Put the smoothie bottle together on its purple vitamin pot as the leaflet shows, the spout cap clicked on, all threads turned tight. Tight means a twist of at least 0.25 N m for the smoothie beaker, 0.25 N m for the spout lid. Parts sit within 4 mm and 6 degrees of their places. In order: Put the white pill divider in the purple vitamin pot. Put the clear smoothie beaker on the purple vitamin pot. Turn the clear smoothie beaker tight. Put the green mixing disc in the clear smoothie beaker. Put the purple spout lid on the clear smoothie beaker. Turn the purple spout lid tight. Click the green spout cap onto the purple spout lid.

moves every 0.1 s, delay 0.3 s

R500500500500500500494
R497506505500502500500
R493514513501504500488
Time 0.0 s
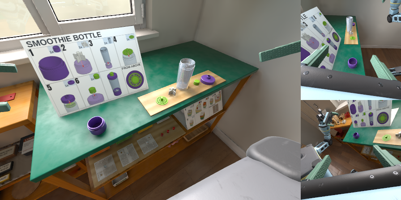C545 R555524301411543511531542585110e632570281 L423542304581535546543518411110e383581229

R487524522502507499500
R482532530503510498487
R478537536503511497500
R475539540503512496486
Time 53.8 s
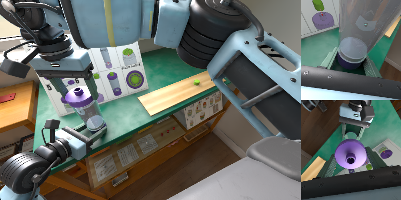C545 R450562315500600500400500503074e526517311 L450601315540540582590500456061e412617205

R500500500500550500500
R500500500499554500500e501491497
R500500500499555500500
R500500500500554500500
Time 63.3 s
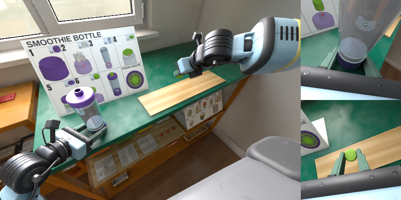C545 R526572362474575561592500540029e613522306 L450601315540540582590500456060e412617205

R451480470501489502500e471481510
R451480470501488502500e468481509
R451481470501488501500e467489511
R450481470502488501500e464494512
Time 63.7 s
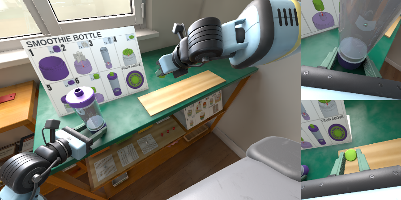C545 R505563349463573557584500555029e600514311 L450601315540540582590500456060e412617205

R451482469502488502500e463493509
R452480468501489502500e463487505
R453481466501489502500e461485502
R454482466501489501500e461486500
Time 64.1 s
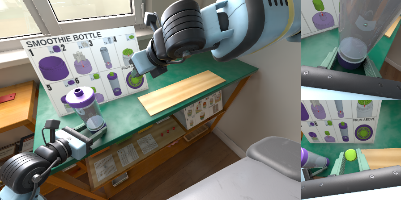C545 R484554336452571551573500568029e585510315 L450601315540540582590500456060e412617205

R458488467501491501500e462490499
R463495469501492501500e466492498
R472503475501493501500e474497499
R481507484500495501500e482501500
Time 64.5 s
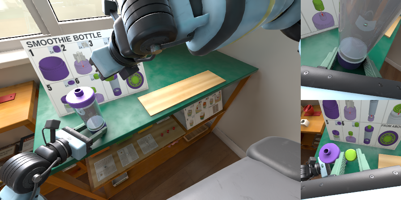C545 R464547322443570544561500579029e568504315 L450602315540540582590500456060e412617205

R491506492
hold
hold
R500500500
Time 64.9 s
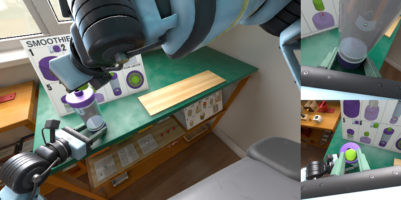C545 R453548312439569539554500584029e560503315 L450601315540540582590500456060e412617205

R499501501
R493505505
R488509508
R490509506
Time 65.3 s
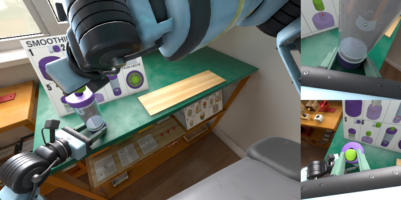C545 R453548312439569539554500584029e560504315 L450601315540540582590500456060e412617205

R495506503
R498503502
R498502502
R497501502
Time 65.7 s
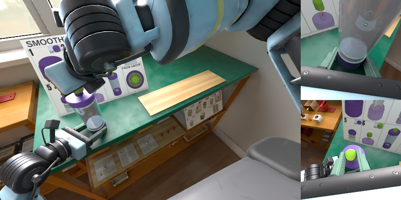C545 R449551315439569539554500584029e556506316 L450601315540540582590500456060e412617205

hold
R499501501498500497500
R499502501496500494500
R499503500495500492500
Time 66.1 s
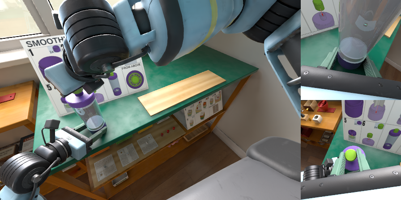C545 R448552315439569539554500584029e555506316 L450601315540540582590499456060e412617205

R500503499494500491500
hold
hold
hold
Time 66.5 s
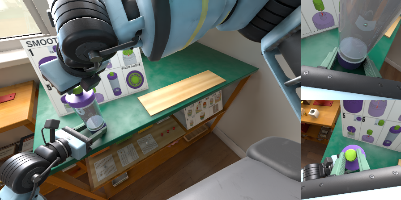C545 R448553315447578534554500584029e552506315 L450601315540541582590500456060e412617205

R500504500
R500507501
R500508501
R500507500
R500506500e499498499
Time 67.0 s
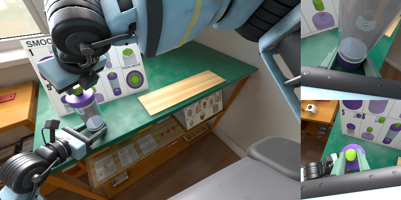C545 R448554315448579533554500584029e551506315 L450601315540540582590500456060e412617205

R500508500500500499500e499498499
Re499502501
hold
R500504501
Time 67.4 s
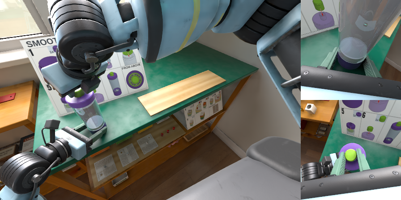C545 R448556316447578533554500584029e551506315 L450602315540540582590500457060e412617205

R500501501
R500498500
R500497500
R500496500
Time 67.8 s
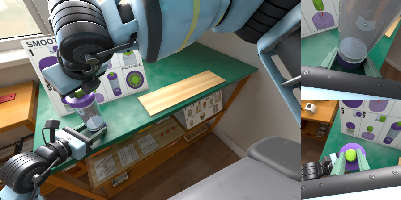C545 R448556315448579533554500584029e551506316 L450602315540540582590500457060e412617205

hold
hold
hold
R500500500
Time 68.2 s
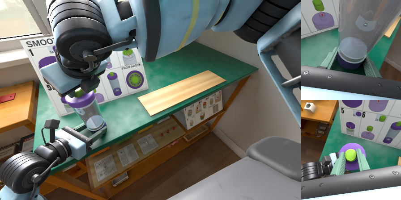C545 R448556315449579533554500584029e551506315 L450601315540540582590499456060e412617206

R501501500500500500517
R501501500
hold
hold
L500500500500500500519
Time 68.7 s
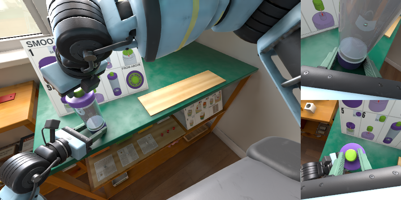C545 R448556315448579533554500584046e551506315 L450602315540540582590500456060e412617205

hold
hold
hold
R500499499500500500503
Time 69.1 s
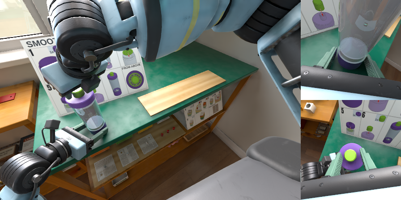C545 R448556315449579533554500584046e551506315 L450602315540540582590500456079e412617205

R505491497
R511483495500500500507 L499499499500500500503
R518482497 L496494491
R525484501500500500510 L492490482500500500504
R535485505e537495499 L488485475
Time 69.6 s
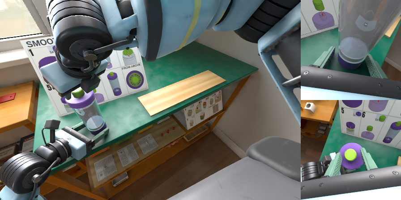C545 R450553315449579533554500584055e554505315 L450602315540540582590500456080e412617205

R543485509500500500509e546497498 L486482472500500500503
R546486510 L488482475
R543488509500500500505e542513501 L492486482
R533491507e532516502 L496493491
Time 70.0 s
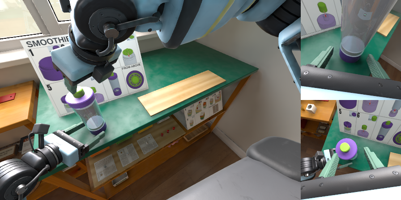C545 R462546316448579533554500584073e569503314 L446596307540540582590500457090e407615198

R524494506e522509499 L499498498
R512497503
hold
hold
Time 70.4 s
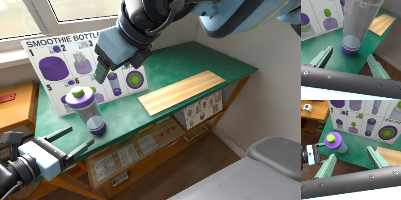C545 R478542319448579533554500584080e583508314 L443592300540540582590500457089e404613195

hold
R500500500
hold
hold
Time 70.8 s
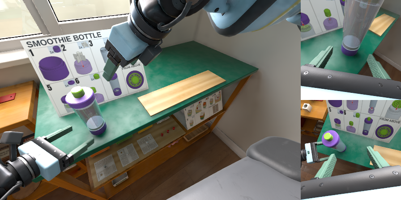C545 R480541320448579533554500584080e584508314 L443591301540540582590500457089e404613195

hold
hold
hold
hold
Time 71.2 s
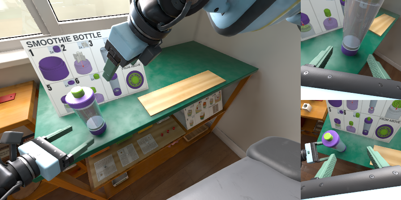C545 R480541320448579533554500584080e584508314 L443591301540540582590500457089e404613195

hold
hold
hold
hold
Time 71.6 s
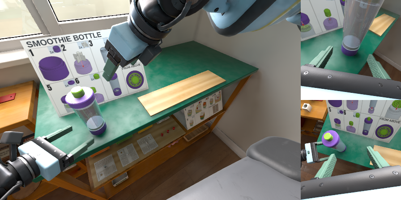C545 R480541320448579533554500584080e584508314 L443591301540540582590500457089e404613195

done
